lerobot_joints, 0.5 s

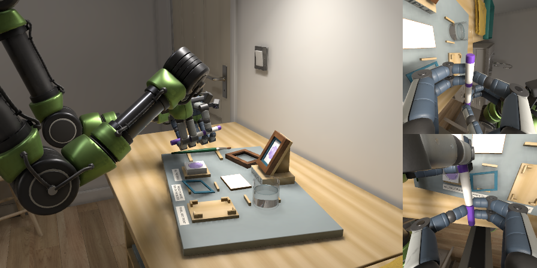R joints -25 18 106 50 -97 117, 500 94 996, 9 25 -96, 24 -94 -22, 5, tips 0 -11 127, 12 11 131, -12 12 130. L joints 13 11 90 105 -91 91, 572 97 1012, 25 -87 -42, -5 -44 90, 4, tips 0 10 127, 12 -11 130, -12 -11 130. Torso joints 639. Base. Camera 384 -812 1310, 17 94 -30, 98 -18 -2
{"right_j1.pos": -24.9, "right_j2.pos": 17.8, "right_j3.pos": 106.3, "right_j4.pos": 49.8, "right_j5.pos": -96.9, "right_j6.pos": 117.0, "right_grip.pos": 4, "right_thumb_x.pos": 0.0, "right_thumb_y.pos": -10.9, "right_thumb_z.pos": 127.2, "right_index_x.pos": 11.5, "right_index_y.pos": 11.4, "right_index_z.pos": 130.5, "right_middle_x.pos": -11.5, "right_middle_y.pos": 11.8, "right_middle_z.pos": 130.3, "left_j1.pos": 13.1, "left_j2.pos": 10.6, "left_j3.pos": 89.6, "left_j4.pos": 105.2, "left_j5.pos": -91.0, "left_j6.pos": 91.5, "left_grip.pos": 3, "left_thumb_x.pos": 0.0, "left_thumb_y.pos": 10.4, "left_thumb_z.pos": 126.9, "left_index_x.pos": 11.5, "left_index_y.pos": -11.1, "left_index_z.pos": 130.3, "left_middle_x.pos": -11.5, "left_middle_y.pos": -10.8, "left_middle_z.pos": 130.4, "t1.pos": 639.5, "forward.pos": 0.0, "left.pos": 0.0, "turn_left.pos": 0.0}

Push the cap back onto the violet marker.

{"right_j1.pos": -24.9, "right_j2.pos": 17.6, "right_j3.pos": 106.6, "right_j4.pos": 49.8, "right_j5.pos": -97.0, "right_j6.pos": 117.3, "right_grip.pos": 0, "right_thumb_x.pos": 0.0, "right_thumb_y.pos": -2.4, "right_thumb_z.pos": 122.7, "right_index_x.pos": 11.5, "right_index_y.pos": 2.8, "right_index_z.pos": 125.7, "right_middle_x.pos": -11.5, "right_middle_y.pos": 3.7, "right_middle_z.pos": 126.4, "left_j1.pos": 13.1, "left_j2.pos": 10.9, "left_j3.pos": 89.1, "left_j4.pos": 105.2, "left_j5.pos": -91.0, "left_j6.pos": 91.3, "left_grip.pos": 0, "left_thumb_x.pos": 0.0, "left_thumb_y.pos": 2.9, "left_thumb_z.pos": 123.3, "left_index_x.pos": 11.5, "left_index_y.pos": -1.1, "left_index_z.pos": 124.3, "left_middle_x.pos": -11.5, "left_middle_y.pos": -1.8, "left_middle_z.pos": 125.4, "t1.pos": 639.5, "forward.pos": 0.0, "left.pos": 0.0, "turn_left.pos": 0.0}
